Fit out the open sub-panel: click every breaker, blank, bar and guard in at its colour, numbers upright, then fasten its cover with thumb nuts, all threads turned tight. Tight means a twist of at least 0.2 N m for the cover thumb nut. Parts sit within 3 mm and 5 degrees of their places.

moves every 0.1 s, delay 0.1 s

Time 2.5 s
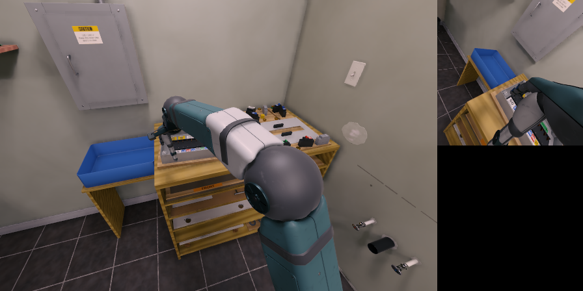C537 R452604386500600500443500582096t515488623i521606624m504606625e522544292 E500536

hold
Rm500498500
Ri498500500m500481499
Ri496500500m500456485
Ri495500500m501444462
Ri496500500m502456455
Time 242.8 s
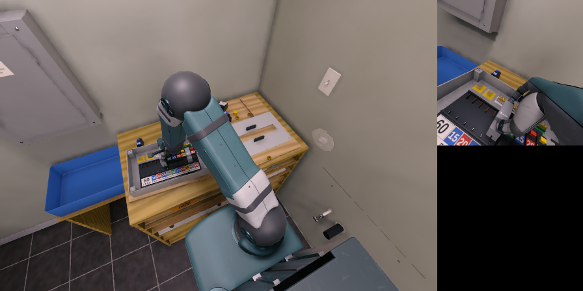C554 R428686373472595489462500593025t516520624i515576625m506545563e484557324 E476554

hold
hold
hold
R502504501500499499500
R503509501501498498500
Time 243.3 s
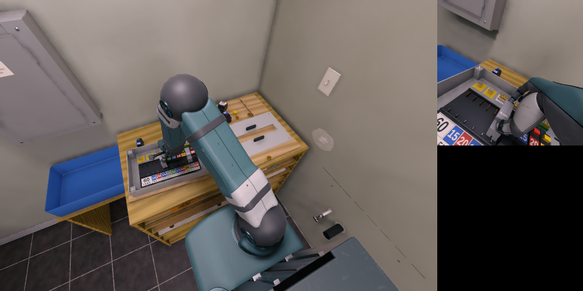C554 R428689373472595489462499593025t516520624i515576625m506545563e482560326 E476554

R503512501
R501511501
R500506500
R500502500
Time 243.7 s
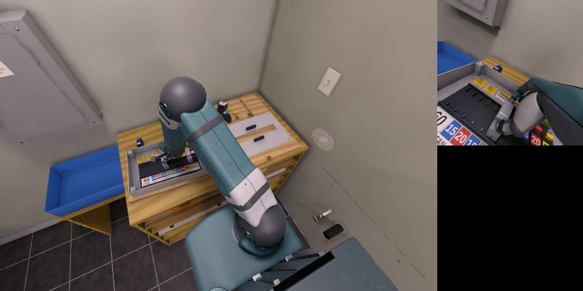C554 R429693373474596490461499592026t517520624i515576625m506545563e481563328 E476554

hold
hold
R501506502
R502511502
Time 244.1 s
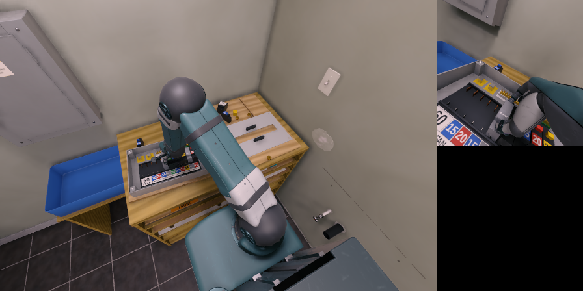C554 R429693373474596490461499592026t517519624i515575625m506545563e481563328 E476554

R502513502
R501514502t499512498i500492499
R500512501
R500511501500500500500
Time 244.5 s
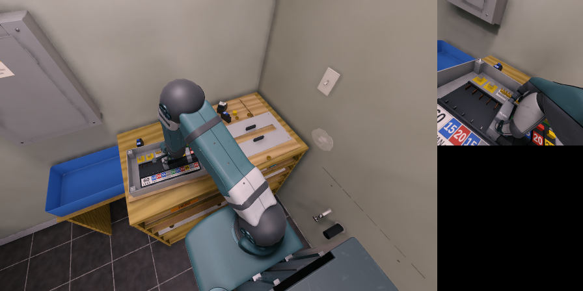C554 R428695374474596490461499592026t517519624i515575625m506545563e479565330 E476554

R501507501
R501503502
R501501502
R501500502
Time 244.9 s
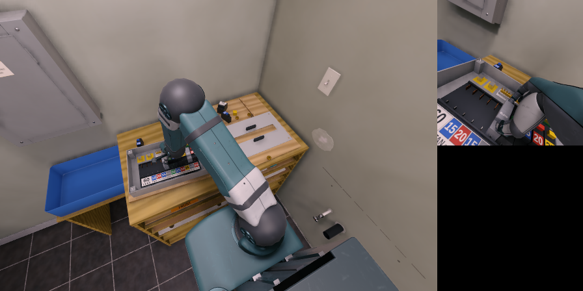C554 R429695373474596489461500592026t516519624i515575625m506545563e480564329 E476554

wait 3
Rt500506500i501495500
Rt499500500i500499500
Rt500498500i500502500
Rt500496500i500504500
Rt500496500i500505500
hold
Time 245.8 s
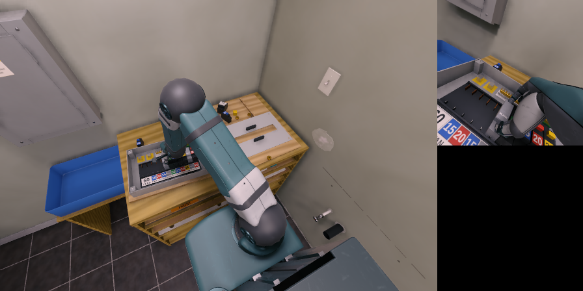C554 R429695373474596490461499592029t517517624i515577625m506545563e481564329 E476554

Rt500497500
Rt500497500
Rt499497500
Rt499497500
hold
Rt499497500
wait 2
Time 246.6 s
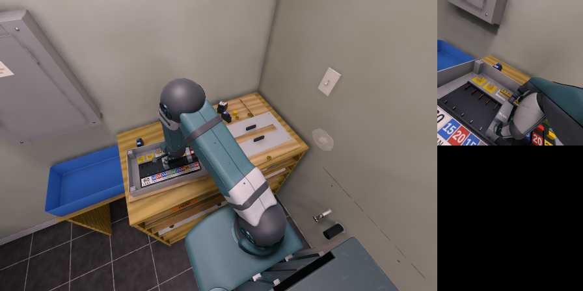C554 R429695374474596490461499592034t517513624i515581625m506545563e481564329 E476554

R500492500t498505500i500495500m500499511
R503483501500501500500
R514473511500504500500t499505500
R528470522500508501500t500504500i500496500
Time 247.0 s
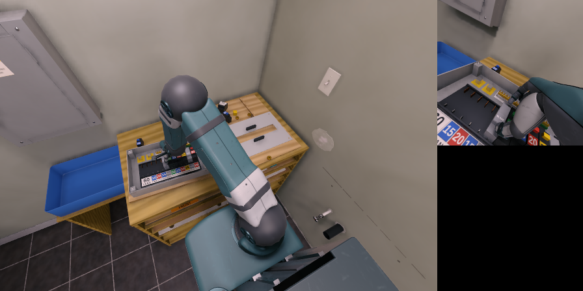C554 R430690374474596490462499592029t515516624i515577625m506543572e482561328 E476554

R541481533500512501500t500504500i500496500m500500501
R550495541499515501500
R555505545499516501500t500502500
R556508545500516501500t501506499i501494499m500500498
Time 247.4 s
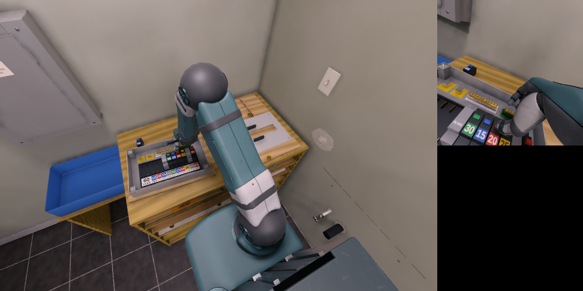C554 R447684389471595495480499598023t515520624i515573625m506544574e492556330 E476554

R557509545500516501500t500501500i500499500m499500500
R557509545500515501500t500505499i500495499m500500499
R558509545500515501500t500498501i500502501m500500502
R558509545501515501500m500500501
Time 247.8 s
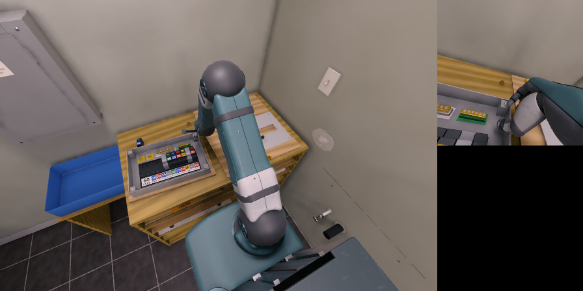C554 R467687405469595500500500600019t515523624i515570625m506543573e502560339 E476554

R558509545501514501500i500503501
R557509545500513501500t500499500
R557509545500513501500
R558509545501513501500
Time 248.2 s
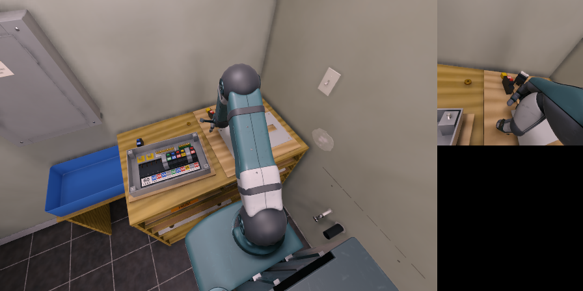C554 R493691426468595507523500597021t515521625i515572626m506543574e513566347 E476554

R558509544501512501500
R557509544501511501500
R557509544501511501500
R556510544501510501500
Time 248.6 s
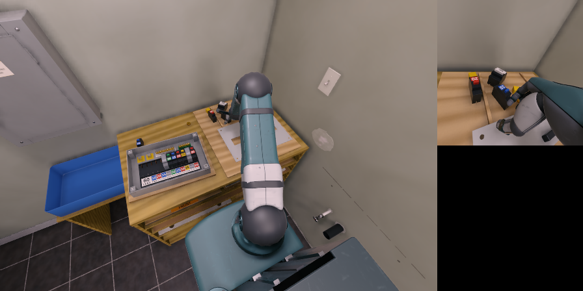C554 R516695445468594513539500592022t515521624i515572626m506543574e524576355 E476554

R552515541501509501500
R545520535501508501500
R530521522501505500500
R515519511501502500500
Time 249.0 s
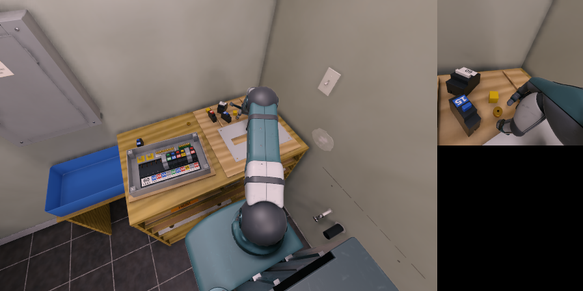C554 R533700460469593517550501587022t515521624i515572626m506543574e533591360 E476554

R505512503
hold
R501500500
hold
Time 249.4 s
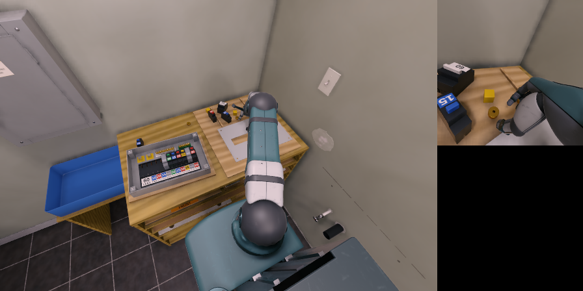C554 R537706463469593518552500586022t515521624i515572626m506543574e535598362 E476554

hold
R496501502
R491503505500499500500
R487508507500498500500
R486513507500498500500
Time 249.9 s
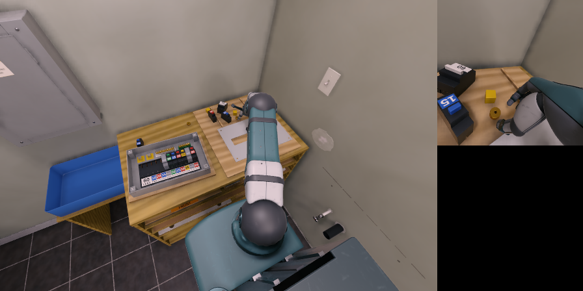C554 R536706464469593518551500586022t515521624i515572626m506543574e535599362 E476554

R491512505
R497510502
R500505500
R500502500
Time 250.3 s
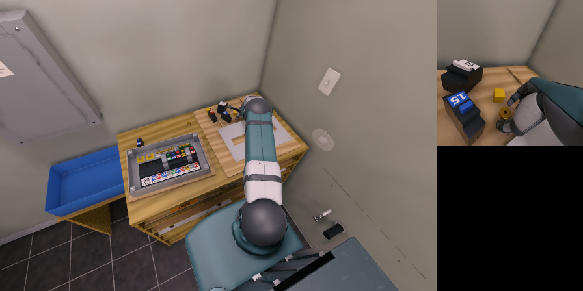C554 R532711466468593517549500587022t515521624i515572626m506543574e533605363 E476554

hold
Rt500505500i500494500
hold
Rt500505500
Rt500505500i500494500
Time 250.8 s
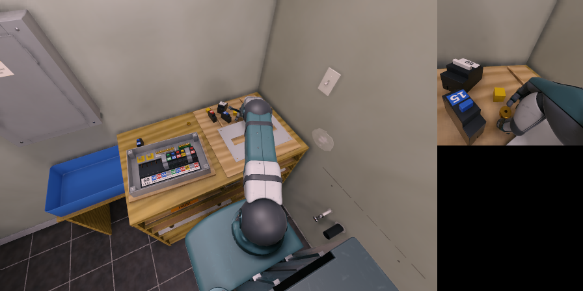C554 R532711466468593518549500587017t515524624i516569626m506543574e533606363 E476554

Ri500494500
Rt500504500i500494500
Rt500502499i500496499
Rt500509498i501491497m500500498
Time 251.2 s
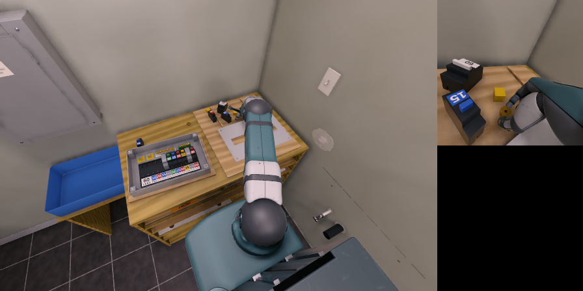C554 R532711466468593518549500587012t515527625i515564626m506543574e533606363 E476554

Rt501515496i502486495m500500497
Rt501514496i502487496
Rt501509498i501493498m500500497
Rt501507498i501495498m500500497
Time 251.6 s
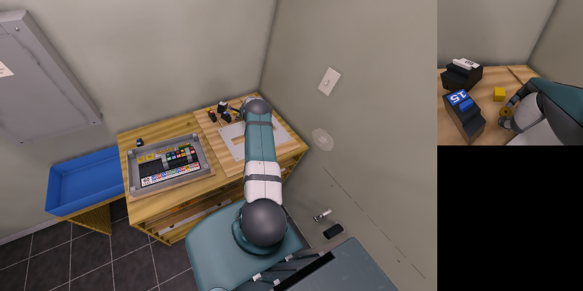C554 R532711466468593518549500587010t515528624i516562625m506544572e533606363 E476554

Rm500500497
Rm500500497
Rm500500497
R500499500
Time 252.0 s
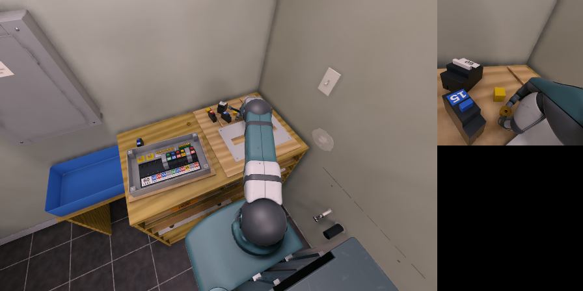C554 R532711466468593518549500587010t515528624i516563625m506544568e533606363 E476554

R500493500t500506499m500500497
R500486500
R500482500
R500483499m500501499
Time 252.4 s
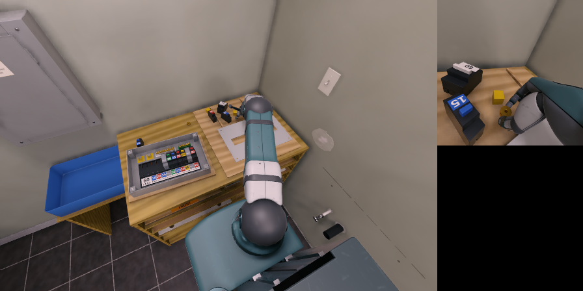C554 R532708466468593518549500587010t515528624i516563625m506544565e533603363 E476554

R500489500
R499495500
hold
hold
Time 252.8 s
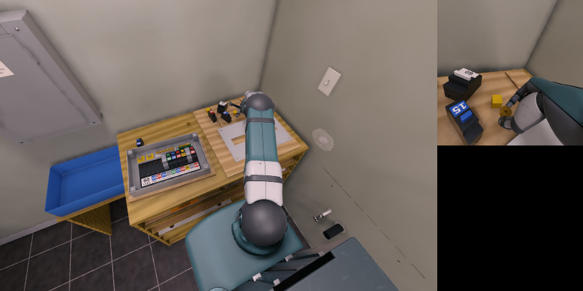C554 R532704466468593518549500587011t515528624i516563625m506545564e533599362 E476554

R500493500
R499483499500499500500
R492468496t502507499
R482459491500497500500
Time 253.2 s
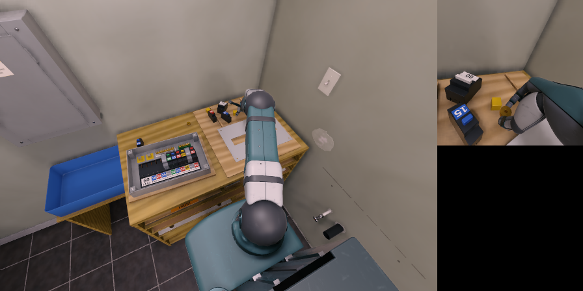C554 R531699465469593517549500587011t515528624i516563625m506545564e533596362 E476554

R466468483500494500500t502507498i500493498
R451485476500492500500
R444504473500491500500m500500499
R443516472499491500500i501494499
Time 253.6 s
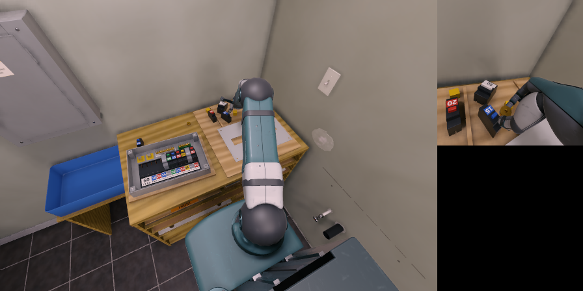C554 R516688457467593515541499591011t516528624i515563625m506545564e527582357 E476554

R443523472499490500500
R444525473500490500500t500506499
R449528475500491500500i501493498
R458530479499493500500
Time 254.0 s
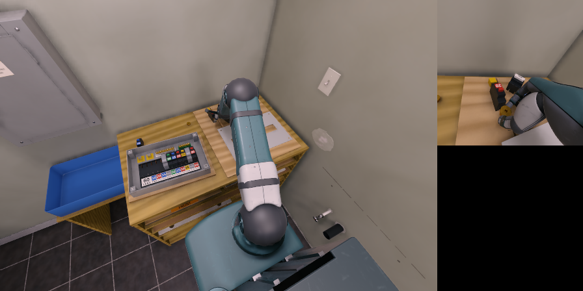C554 R493698446466593510528500596011t516528624i515564625m506545563e516581357 E476554

R475527488500496501500
R490523496m500500501
R497518499
R499513500
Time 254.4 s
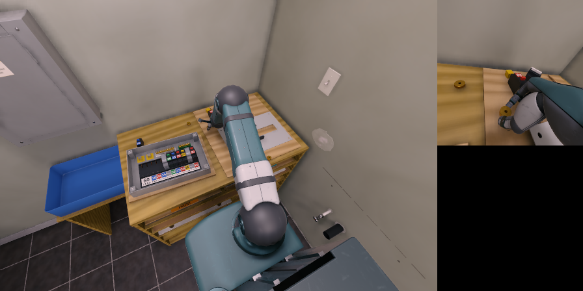C554 R484709441465593509523500597011t516528624i515563625m506545563e510589358 E476554

R500506500
hold
hold
Rt500505499i500495499
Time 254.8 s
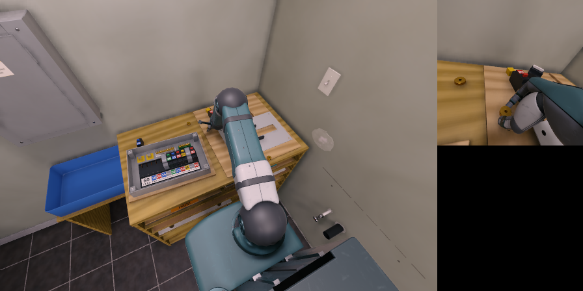C554 R484711441465593509523500597011t516528624i515563625m506545564e510591359 E476554

Rt500502500i500498500
Rt500499500i500501500
Rt500496500i500503500
Rt500494500i500505500
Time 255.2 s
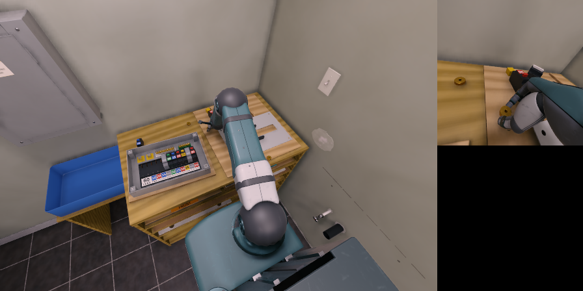C554 R484711441465593509523500597012t516527624i515565626m506545564e510591359 E476554

R500501500t499491500i500510500m500501503
Rt499491500i500510500m500500504
Rt499492500i500509500m500500506
Rt499493500i500506500m500500506
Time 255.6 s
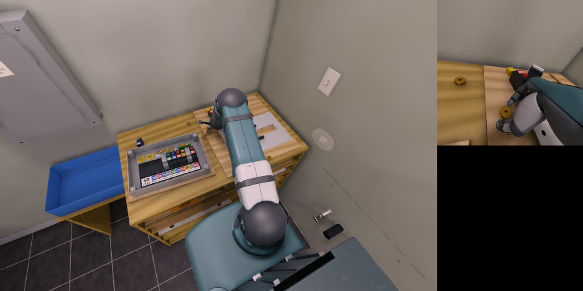C554 R484711441465593509523500597023t516521624i515573625m506545566e510591359 E476554

Ri500501500m500499505
Rt499499500i500501500m500499505
Rt500508499i501493499m500499502
Rt500515498i501487498m500500498
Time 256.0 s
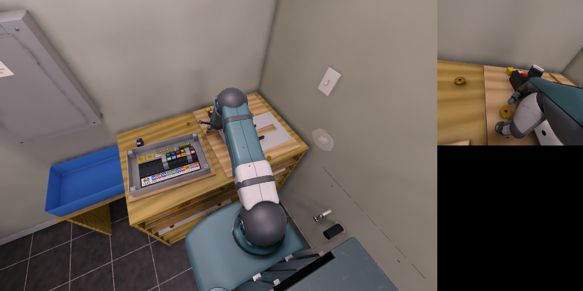C554 R484711441465593509523500597029t516517624i515577625m506544573e510591359 E476554

Rt501519497i502484497m500500497
Ri501488498m500500497
R500499500t499491502i499508502m500500502
R500492500t499487502i498510502
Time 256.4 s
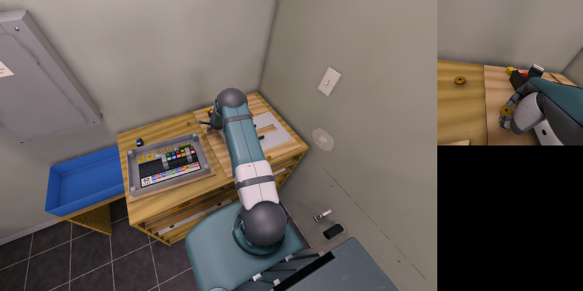C554 R484712441465593508523500597010t516530623i517566624m506544571e510591359 E476554

R501484501t499486502i498511502
R504469503500499499500t500495500i499504500m500500502
R510458507500499497500i500499500
R523458516502497494500t500502500
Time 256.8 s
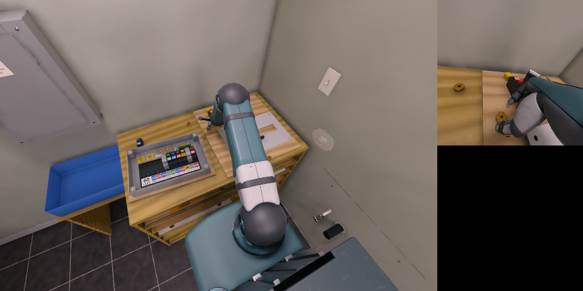C554 R485702442466594509522499597027t515518624i515576626m506544574e511586357 E476554

R536466525503495491500t500502500
R545479533503494488500
R549489537503494487500
R551496537503493486500
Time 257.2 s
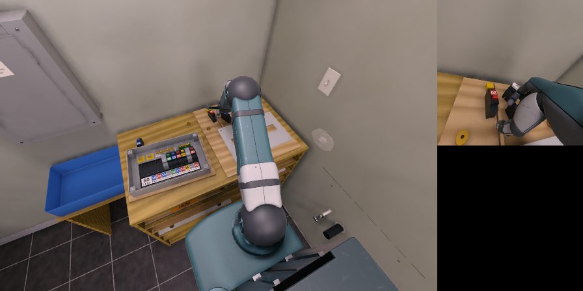C554 R501690453479597510515493599024t515519624i515574626m506543574e517580356 E476554

R551498536503493486500
R551502536503493486500
R549508535502493486500
R541520529502494489500
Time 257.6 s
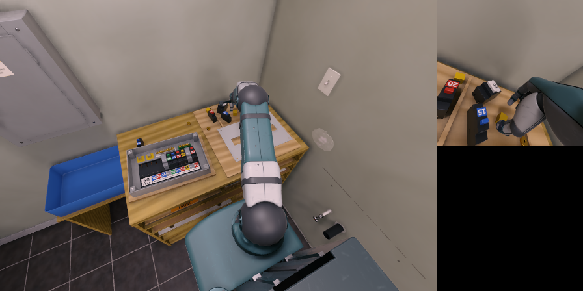C554 R523690469498599513503487599024t515520624i515574626m506543574e526590360 E476554

R531529521502496492500
R517528511501498495500
R507521504
R501511501
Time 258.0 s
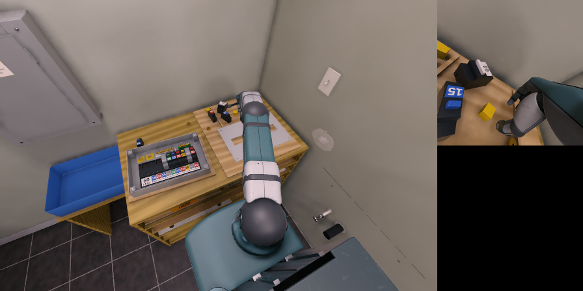C554 R534701476507599514496487599024t515520624i515574626m506543574e531608364 E476554

R500504500501500500500
hold
hold
R495502499
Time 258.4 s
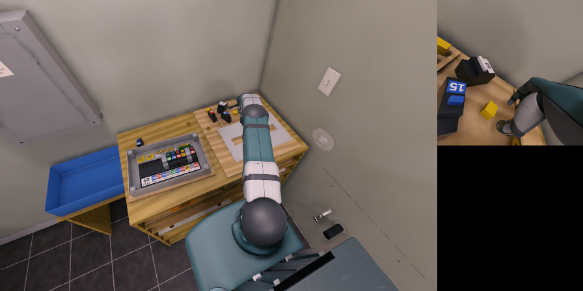C554 R534702477507599514496486599024t515520624i515574626m506543574e531611364 E476554

R490504499500499501500
R486510499
R486515500500499501500
R491515500
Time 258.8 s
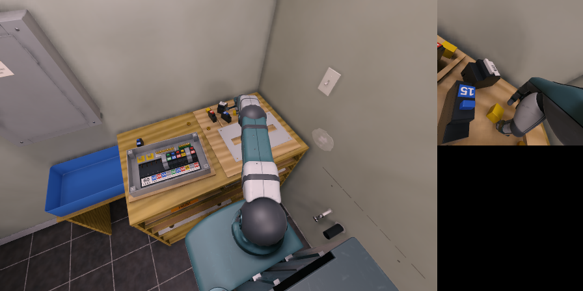C554 R530705477506599515495486599024t515520624i515574626m506543574e530612364 E476554

R496511500
R499506499
hold
hold
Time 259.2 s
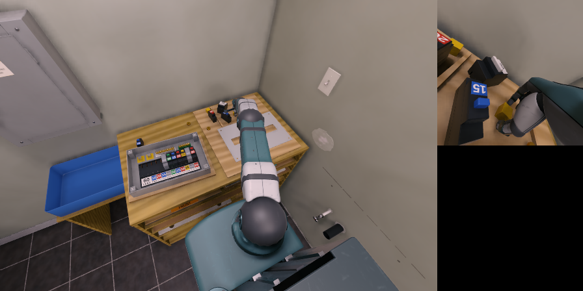C554 R528709476506599515495486599024t515520624i515574626m506543574e529617364 E476554

Rt500505500i500494500
hold
Ri500493500
Rt500504500i500493500
Rt500504500i500493500
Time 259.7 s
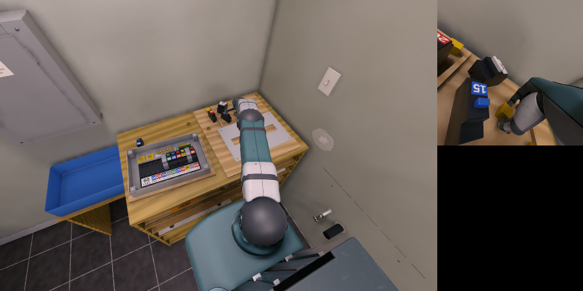C554 R528709476506599515495486599017t515524624i515568626m507543574e529617364 E476554

Rt500504500i501493500
Rt500501500i500497499
Rt500505499i501494498m500500498
Rt501507498i501493497m500500497
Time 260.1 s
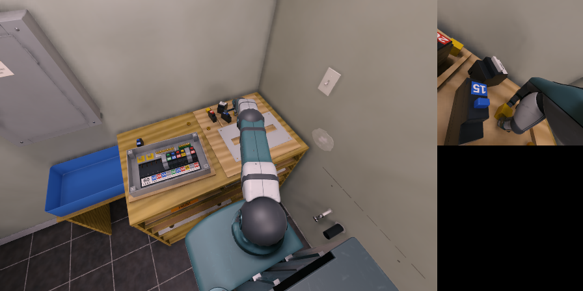C554 R528709476506599515495486599013t515525625i515563626m507544574e529617364 E476554

Rt500509498i501492498
Rm500500497
Rt501508499m500500497
Rm500500497
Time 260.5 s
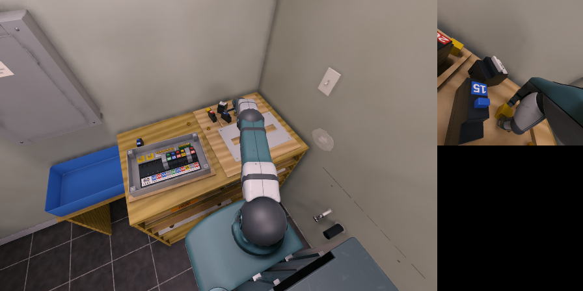C554 R528709476506599515495486599012t515526624i515563626m507544571e529617364 E476554

R500499500
R500494500m500500497
R500487500
R500482500
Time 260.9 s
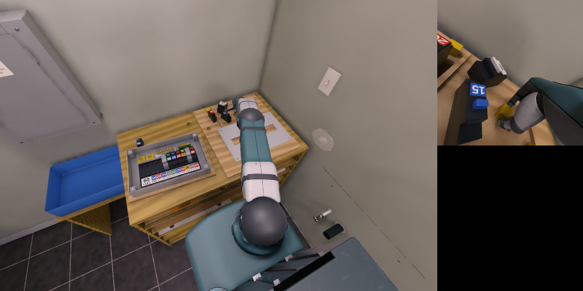C554 R528708476506599515495486599012t515526625i515563626m507544568e529616364 E476554

R500482500m500500497
R500488500
hold
hold
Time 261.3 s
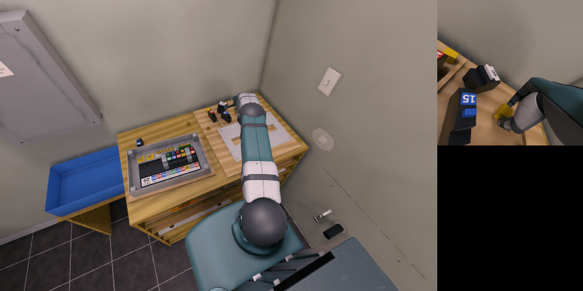C554 R528702476506599515495486599012t515526625i515563626m507544565e529610364 E476554

hold
R499492500
R496483498500499500500
R485471492500498500500
R472465484499496500500
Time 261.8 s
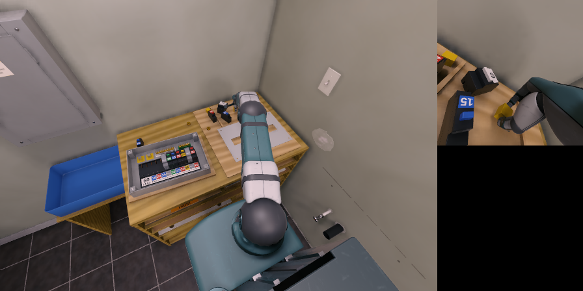C554 R528700476506599515494486599012t515526625i515563626m507544564e529606364 E476554

R457471476499493500500
R447484470500492500500
R442494467500491500500
R440498466499490500500
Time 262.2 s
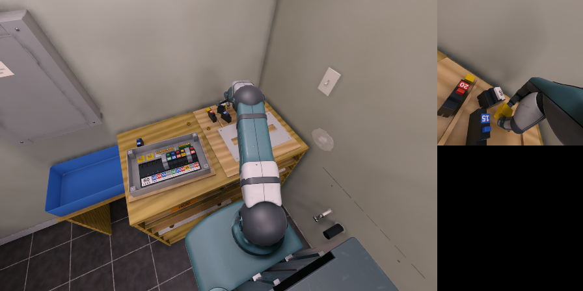C554 R511687467505599515486485598012t515526625i515563626m507544564e522588360 E476554

R439500466499490500500
R439501467499490500500
R439501466499490500500
R439503466500489500500
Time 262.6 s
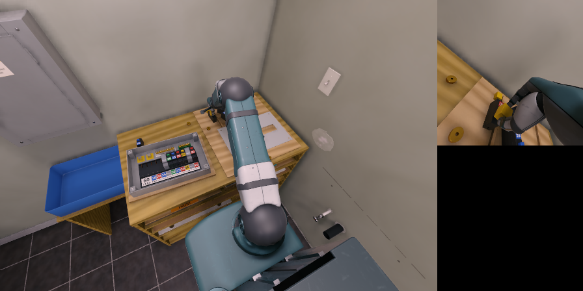C554 R490687454503599515473486595012t515526625i515563626m507544564e511579355 E476554

R441511467500489500500
R446521470500490500500
R462536479499494501500
R480547489499497501500
